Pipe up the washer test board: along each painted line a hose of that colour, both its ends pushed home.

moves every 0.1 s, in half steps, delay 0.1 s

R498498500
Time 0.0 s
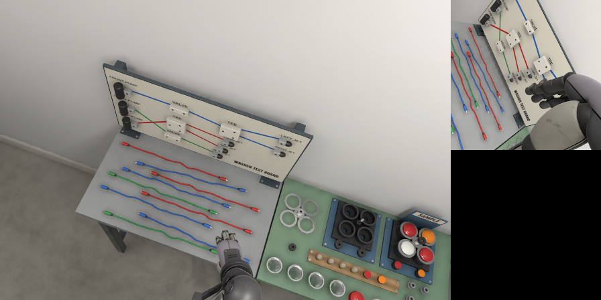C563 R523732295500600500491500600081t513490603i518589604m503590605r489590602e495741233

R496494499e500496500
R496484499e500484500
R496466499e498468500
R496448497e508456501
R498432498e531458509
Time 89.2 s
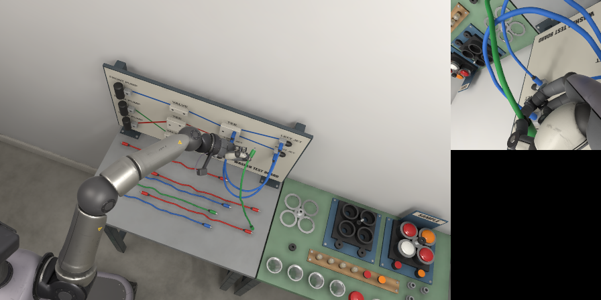C563 R547756378598485485519591536000t514531590i516546591m505538553r492536546e448721328

R392532601515434518500
R373562568515442535500
R367588539510454544500
R367604523503464547500
R374618516497476546500
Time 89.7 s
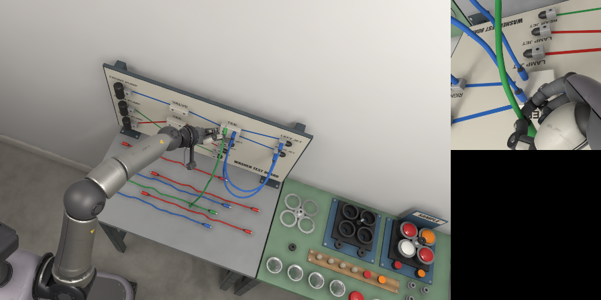C563 R525768394598504521487588545000t514531590i516546591m505538553r492536546e443715322

R381628513492482543500
R389636514486490538500
R396642517481494534500
R404648522476498529500
R411652525474500526500t502511494i502490494
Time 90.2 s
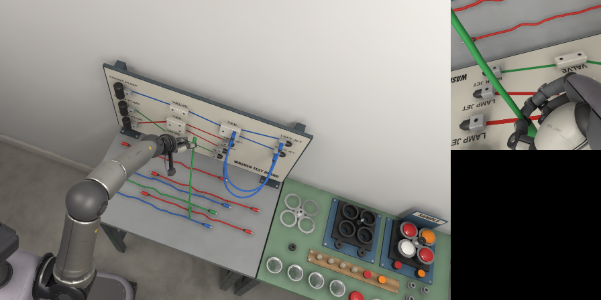C563 R504795397592530527462586535000t514531590i516546591m505538553r492536546e445718325

R418652532470504522500t502506497i501494497
R424648535471504518500
R436634539472504514500
R447614541476504511500
R466580539483502506500
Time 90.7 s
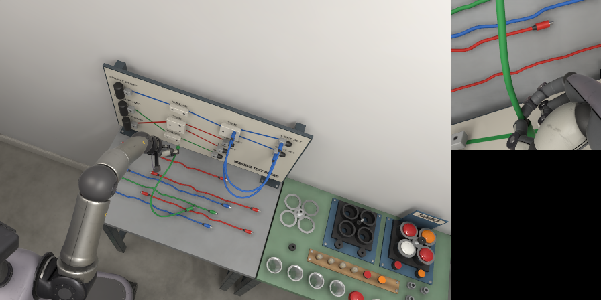C563 R490823404588544517453586520000t514531590i517546592m505538553r492536546e447733341

R481550534488500500500
R491524523
R494510511
hold
hold
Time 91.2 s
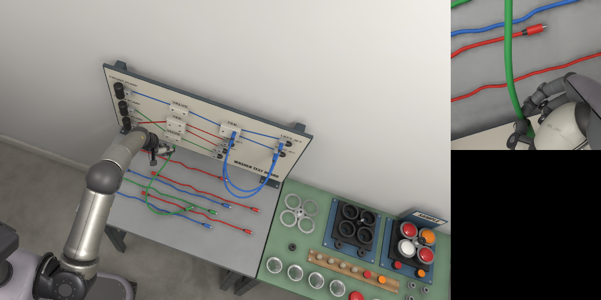C563 R488830409588546515452587516000t514531590i517546592m505538553r492536546e447741346

hold
R499492504508498501500
R503488508516498500500
R504488513
R504492513
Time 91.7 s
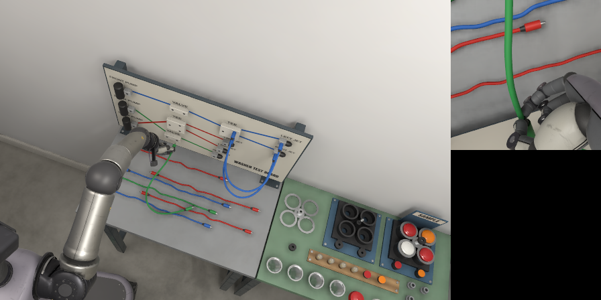C563 R488829410588545518452586520000t514531590i517546592m505538553r492536546e447740345

R502494512
R502498512502500500500
R500498512
R500500512
R500498512
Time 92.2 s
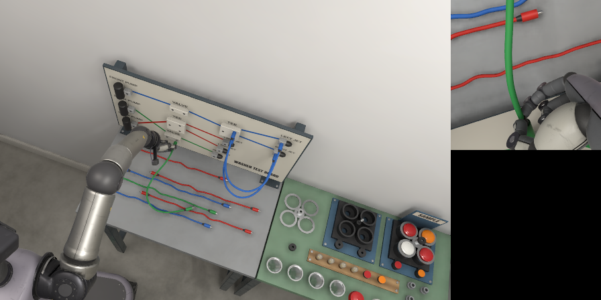C563 R489828412587545519452585521000t515531590i517546592m505538553r492536546e447742346

R500500512t501509496i501492496
Rt501510495i501491494
Rt501512494i501489493
Rt501513494i500488493
Rt501514493i502487492
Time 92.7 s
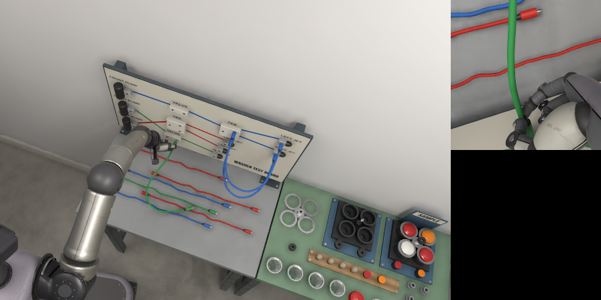C563 R489829413587545518452585521000t515531590i516546591m505538553r492536546e448743346

Rt502515492
hold
R501496508
hold
hold
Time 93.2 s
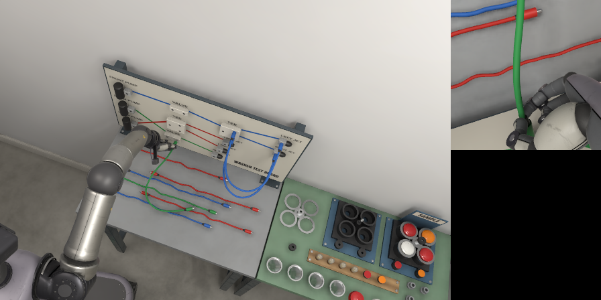C563 R489829413587545518452585521000t515531590i516546591m505538553r492536546e448743346

R504496515
R507498521
R510498530
R511498536
R509496538
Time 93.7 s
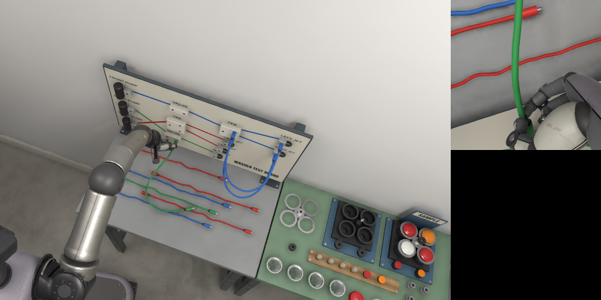C563 R490829413587545518452585521000t515532589i516546591m505538553r492536546e449745347

hold
R503496521
R499496506
R496494497
R496494489
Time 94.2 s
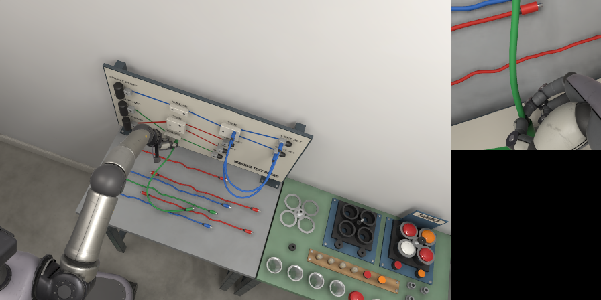C563 R490829414587545519452585521000t515531589i516546591m505538553r492536546e449744347

R496494489
R496496489
Rt502513493
Rt501510495i502489494
Rt502512494i503488493
Rt502513492i503487491
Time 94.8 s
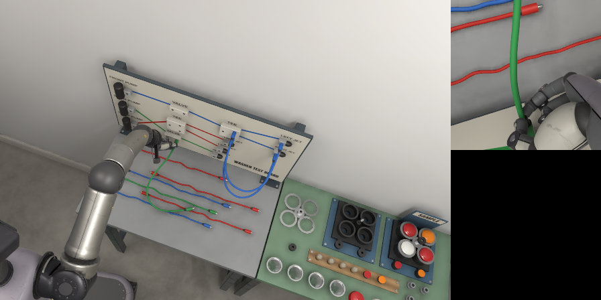C563 R490829414587545519452585521000t514532590i515546592m505538553r492536546e448742346

Rt502514492i503486491
Rt502511494i502489493m500500502r500499502
Rt501502498i501498497m500500505r500498505
Rt501495500i499506499m500499509
Rt500493500i498507499r500498506
Rt501493501i498507500r500500505
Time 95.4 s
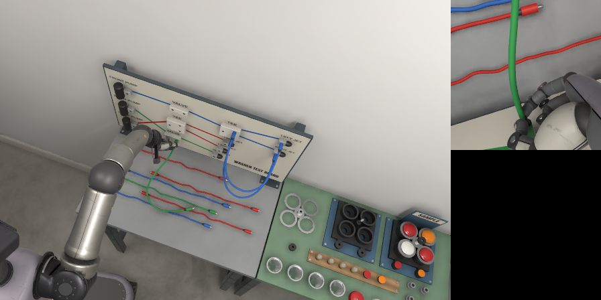C563 R490829413587545519452585521001t514530590i516549591m505537559r492534551e448742346

Rt500496501r500500504
Ri500501500m500500501r500500502
hold
Ri500499500
hold
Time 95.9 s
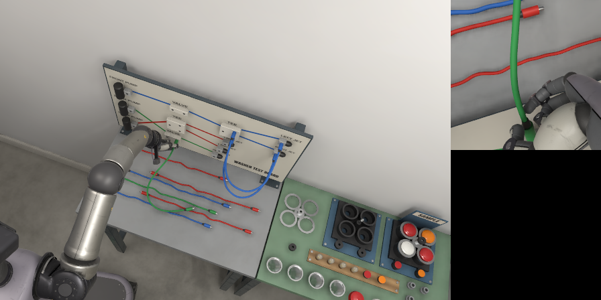C563 R490829413587545519452585521008t514524591i515554591m505536562r492534555e448742346

hold
hold
R488492500t500498500i500503500
R478486501t500497500i500504500
R471482502
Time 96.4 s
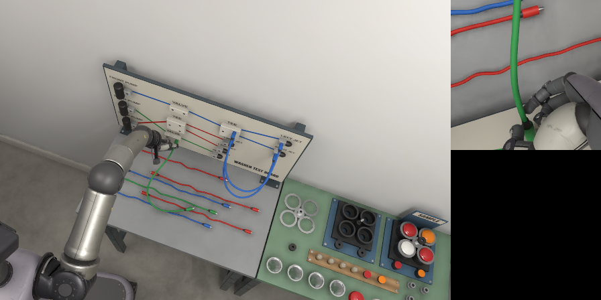C563 R489828413587545519452585521010t514524591i515555592m505536562r492534556e447742346

R469480502502500500500
R475478492505504507500
R485476478508508513500
R500464445518518529500
R513460411528528541500
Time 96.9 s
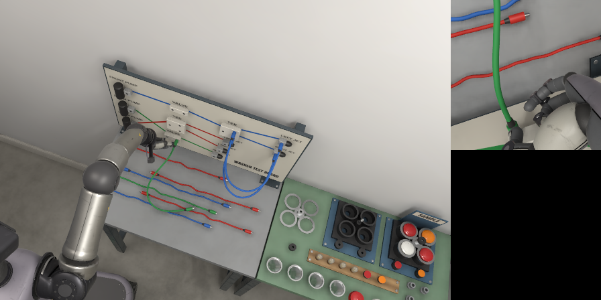C563 R485825412586547518449583525013t514521591i515558592m505537562r492534556e447736343

R527478383537536550500
R538508366543542553500
R542550365545546553500
R539582370547550551500
R528594377546554547500
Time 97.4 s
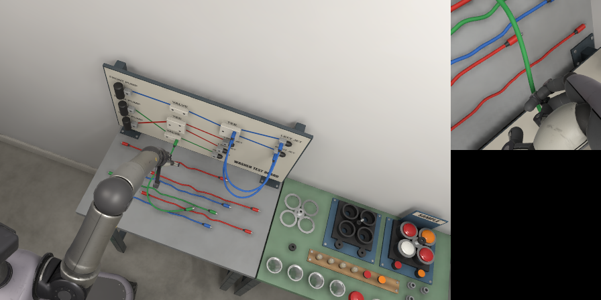C563 R491826390571569513437553557013t514521591i515558592m505537562r492534556e462726325

R515592383546558543500
R502574387545560537500
R491556396544560533500
R487544411539556526500
R486536433534548519500
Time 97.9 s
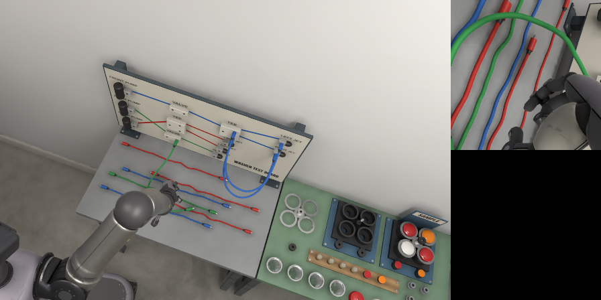C563 R493842368555583513456516588013t514521591i515558592m505537562r492534556e472731321

R490532456524538514500
R494526475515526508500
R496518487
R497510493504508501500
hold
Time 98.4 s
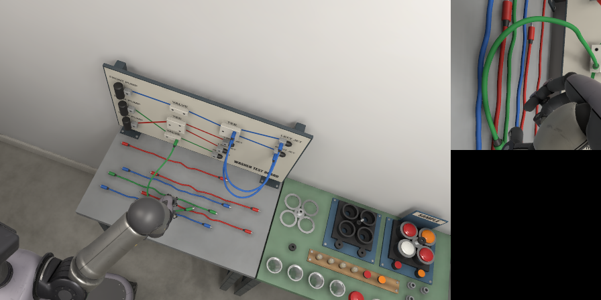C563 R491848360550585513475500597013t514521591i515558592m505537562r492534556e477736321

R498500500
R498498500500500500500
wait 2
R502492498500504500500
R507486493502512500500
R519488481504524501500
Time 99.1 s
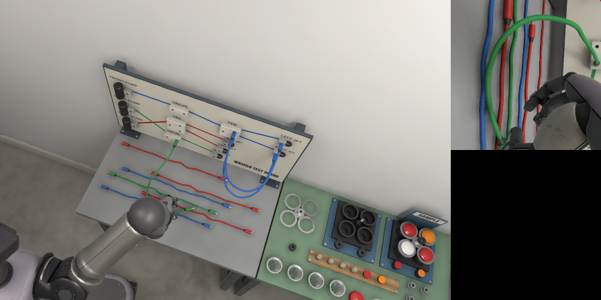C563 R492847360551585512478500598013t514521591i515558592m505537562r492534556e477735321

R529498466506536501500
R539516455506550501500
R541528454506558503500
R541526455501564504500
R540512459499566506500e503508507
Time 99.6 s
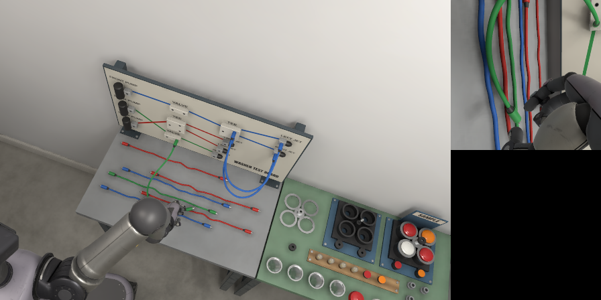C563 R499850352551586499509496600013t514521591i515558592m505537562r492534556e478738322

R545490454499566510500
R550474447499564510500
R551472443499558510500
R546480450501548510500
R532494462501536508500
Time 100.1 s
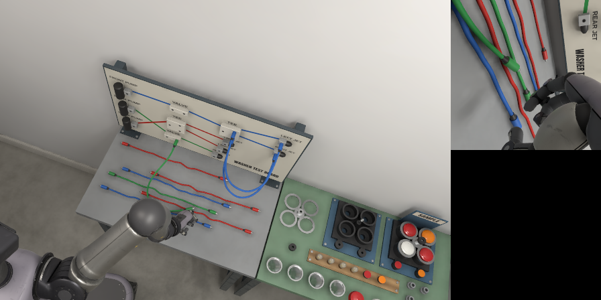C563 R508847342541589479548499588013t514521591i515558592m505537562r492534556e477734319

R522502477501524506500
R510506487500514502500
hold
hold
hold
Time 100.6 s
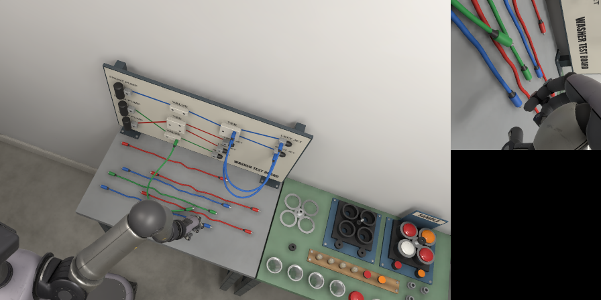C563 R511848339536590475557500582013t514521591i515558592m505537562r492534556e477734319

R498498500500500500500
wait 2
R499490506500494500500
R498484516500486500500
R492478537498472498500
R488482557496456497500
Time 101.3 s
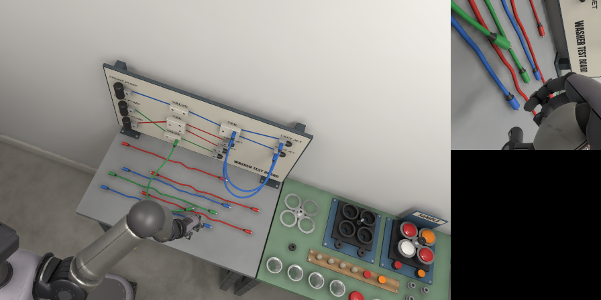C563 R511847341537590477552500585013t514521591i515558592m505537562r492534556e477733318

R484490570495442493500
R477498575494432489500
R465498574496428485500e511512496
R451494570498426486500
R451496557502432488500
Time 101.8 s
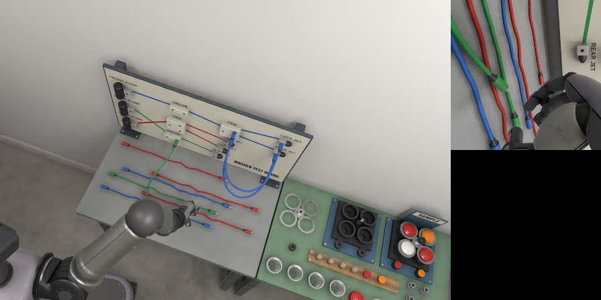C563 R506845355550586493512501599013t514521591i515558592m505537562r492534556e477734318

R457502544503442492500
R472510528503456494500
R484512516503470496500
R491510507
hold
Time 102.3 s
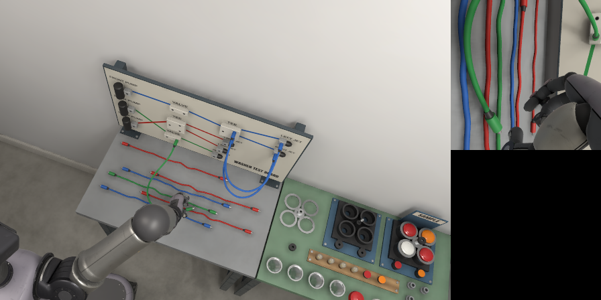C563 R501847362553584509483500599013t514521591i515558592m505537562r492534556e480737316

hold
hold
hold
R500516498502498502500t500505500i500496500
R502532498503498505500i500495500
R504548499i500495500
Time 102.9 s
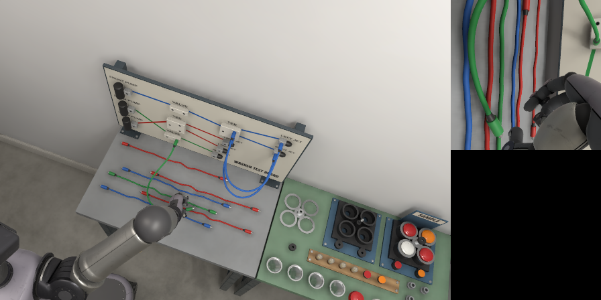C563 R501848362553584510482499598010t514523591i515556592m505537562r492534556e482739316

R504554501503498505500t500501499i500498499
R504548501i500499500
R502534500t500499499i500497499
R500520500t500503498i501493498m500500498r500500498
Rt501500500i500499500m499500500r499500500
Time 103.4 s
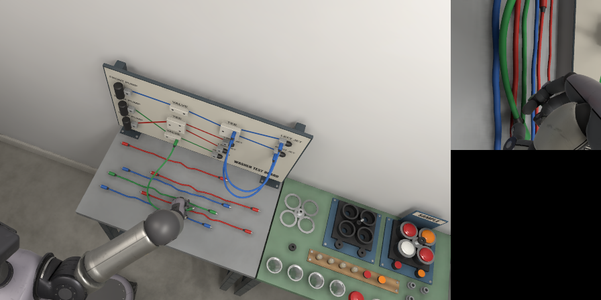C563 R502857362551585512481497598006t514526590i515552591m506537562r492534555e487747317

Rt500500501i499502501r500500501
Rt500502501i500498501m500500501r500500501
Rt500504501
Rt500505500i500496501
Rt500499500i501495500
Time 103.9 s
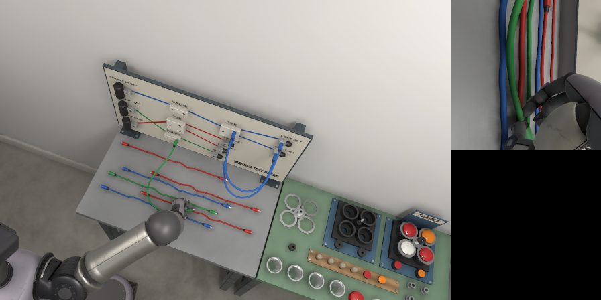C563 R502857362551585513481497598001t515529591i515549592m505536562r492534556e487747317

Rt500498500
Rt500501499i500498499
R500502498500500500500t501507497i501495497m500500498r500500498
Rt501511495i502492495m500500497
Rt501511495i502490494r500500497
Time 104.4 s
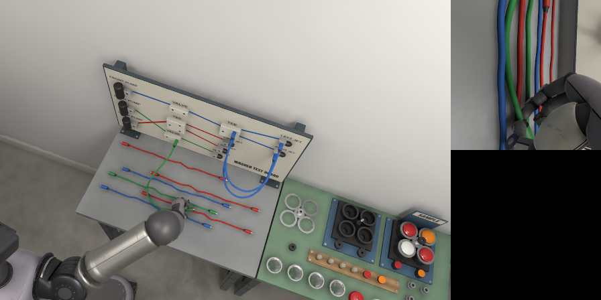C563 R502857362551585513481497598000t515530590i516546591m505537561r492534555e487747317

Rm500500497
R497502495m500500497r500500498
Rr500500498
Rm500500497r500500498
Rt501510495r500500498
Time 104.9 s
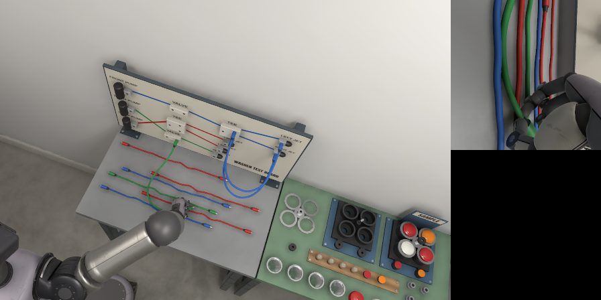C563 R502857362550585513481496598000t515531590i517546591m505537556r492534551e487747316

hold
R498500498t501511494i501489493m500500498r500500498
R500496498496494497500t502513493i502487492r500501498
R504488501492486497500m500501498
R513478506485474492500e496476487
R524468514478462487500t502514492r500501499e492470485
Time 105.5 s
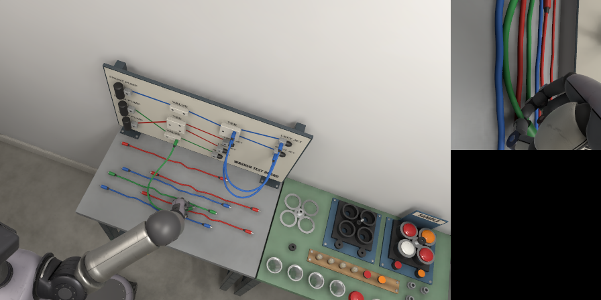C563 R502857362551585513477499597000t515531590i516546591m505537553r492535548e486746316

R541466520471450480500e494472485
R556468529464442472500e498484486
R569474538461438466500
R576480548457440459500
R574480557452444455500
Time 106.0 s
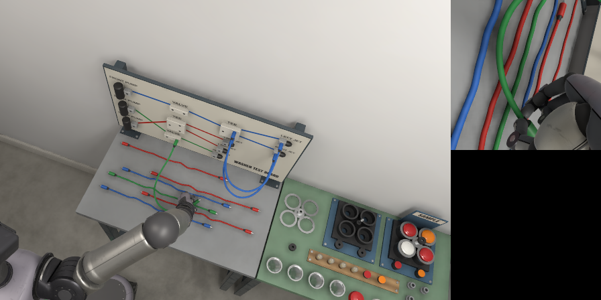C563 R512851367558580515447523581000t515531590i516546591m505538553r492536547e487743313

R567478568448452452500
R547470580444458451500
R528460585443464449500
R508452584443466449500
R496448580447466448500
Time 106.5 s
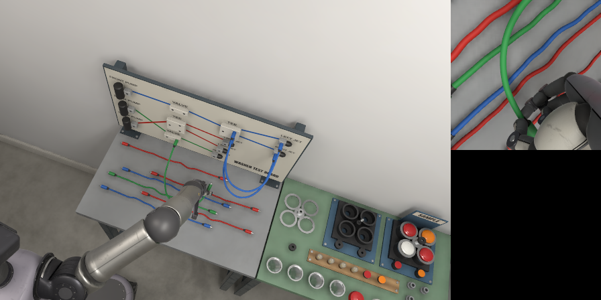C563 R523846381577563511440565547000t515531590i516546591m505538553r492536547e482747324

R491450572454468453500
R493454564464472458500
R497464550474480468500
R498472538483486477500
R499484522492492487500
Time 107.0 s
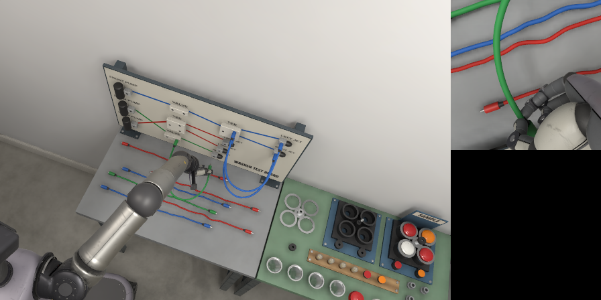C563 R523837394590542512457589516000t515531590i516546591m505538553r492536547e471749337

R498490512
hold
hold
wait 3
R496496497
hold
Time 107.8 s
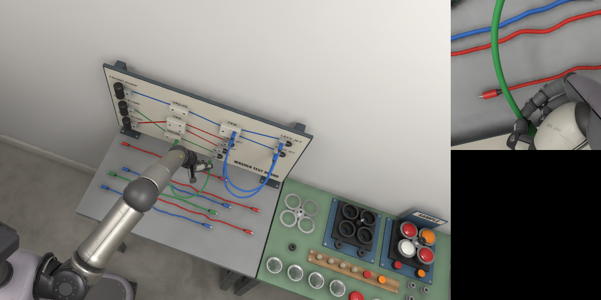C563 R524836397591538514460591513000t515531590i516546591m505538553r492536547e470749338

hold
hold
R506498503504508501500
R511500506506514503500
R513500510506514503500
R510500512
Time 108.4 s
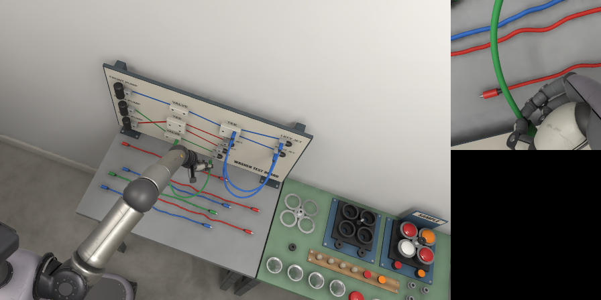C563 R524836397592539511460590516000t515531590i516546591m505538553r492536547e471751338

R504498513502504500500
R500496512
R496494514
R492494513
R492494513
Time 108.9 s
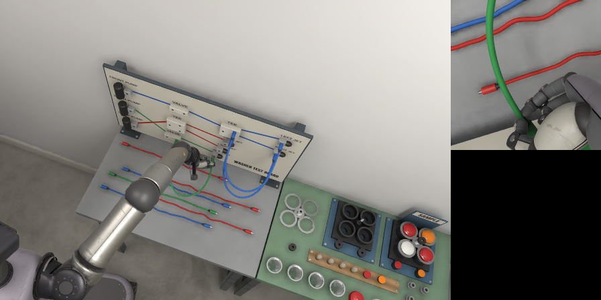C563 R526836399592539508460590519000t515531590i516546591m505538553r492536547e471753339

R490494515
R492494513r500501499
hold
hold
hold
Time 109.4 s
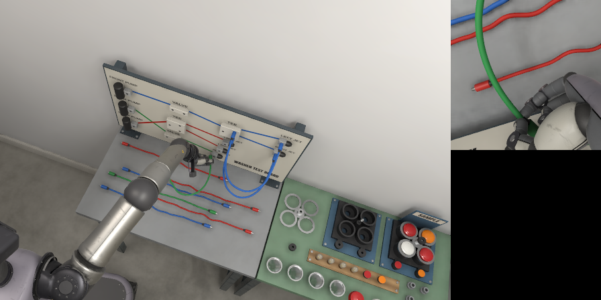C563 R524835402592539509460590519000t515531590i516546591m505538553r492536547e470754340

R502496502
R503498505
hold
hold
R499496506
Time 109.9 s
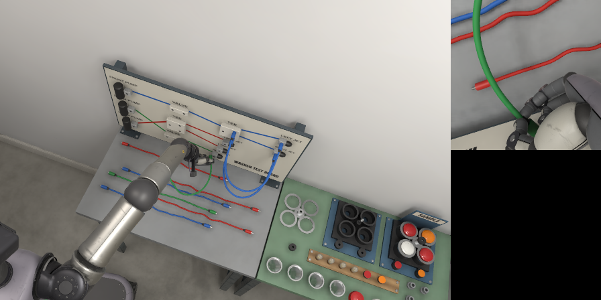C563 R525835402592539509460590519000t515531590i516546591m505538553r492537546e470755340

hold
hold
hold
hold
hold
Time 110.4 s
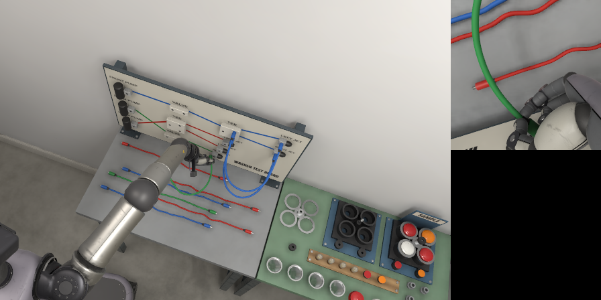C563 R525835402592539509460590518000t515531590i516546591m505538553r492537546e470755340

R501500490
R503504476
R500504470
R499504467
R494498473
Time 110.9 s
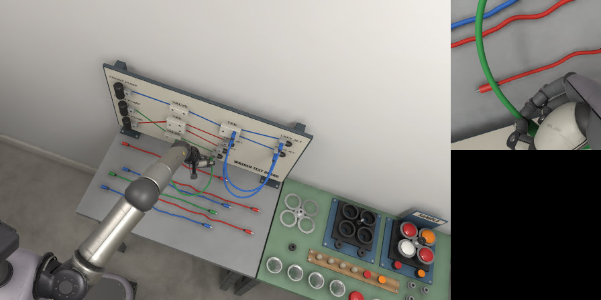C563 R526836399592539509460590519000t515531590i516546591m505538553r492537546e471752339

R493498479
hold
hold
hold
hold
R504500501
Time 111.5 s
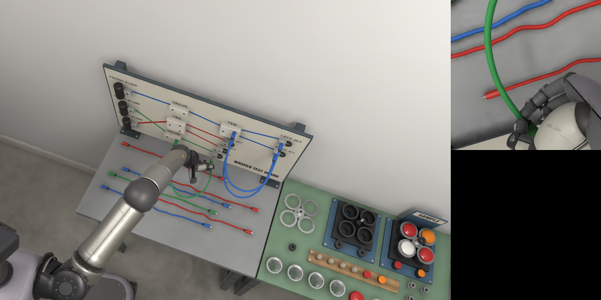C563 R525836396592539509460590519000t515531590i516546591m505538553r492537546e470750338

R512502504
R513502506
R511502510
R506498513
R500496514
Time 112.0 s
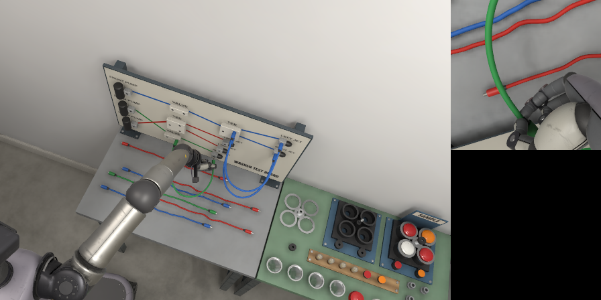C563 R527836398592539509460590519000t515531590i516546591m505538553r492537546e471753339

R494494513
R490492515
R486492514
R486490516
hold
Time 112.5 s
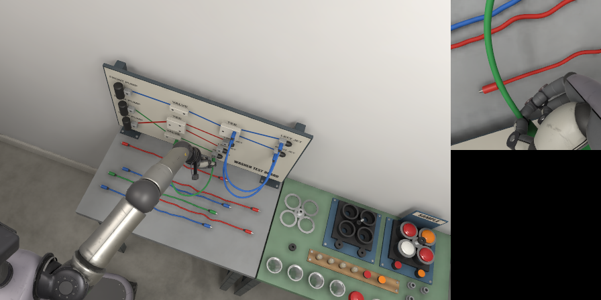C563 R526836399592539508460590518000t515531590i516546591m505538553r492537546e471754340

R490492515
hold
hold
hold
hold
